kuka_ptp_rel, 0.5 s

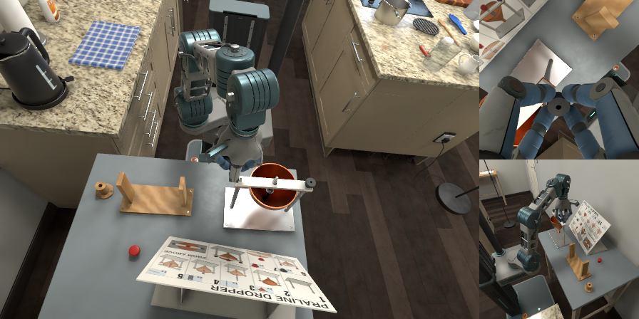R joints 57 -81 8 66 0 106 -152, 460 -4 283, 0 0 -100, -100 7 0, 20, tips 0 -19 156, 18 0 157, 0 20 157, -21 0 157. Torso joints 545. Base. Camera 778 -69 846, -51 12 -85, 0 99 14

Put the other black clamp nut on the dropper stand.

PTP_REL {A1 -2.61, A2 0.43, A3 1.99, A4 -1.35, A5 0.62, A6 -0.86, A7 -9.72}
GRIP(5.2)
